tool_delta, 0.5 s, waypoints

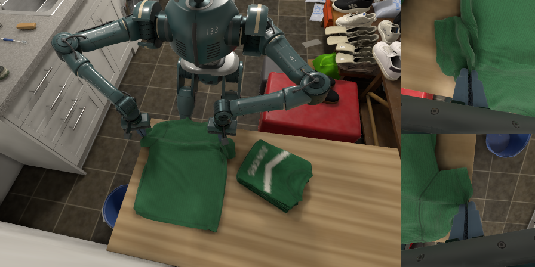R -326 886 503, 1 100 -1, -99 1 -12, 2. L 22 881 462, 0 100 -1, -99 0 17, 3. Base. Camera 1738, -7 87 48, 100 8 0

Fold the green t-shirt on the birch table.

R500500500500500500498 L500503506500500500515 B500500500
